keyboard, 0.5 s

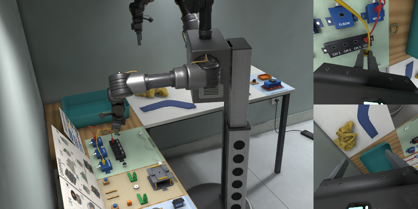R -150 618 2107, 0 100 0, -1 0 -100, 110. L -287 967 1582, -18 94 29, 9 -28 96, 12. Base. Camera 1074, -3 46 89, 100 7 0

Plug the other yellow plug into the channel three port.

L> a5 f1 s11 i3 e16 j12 x12
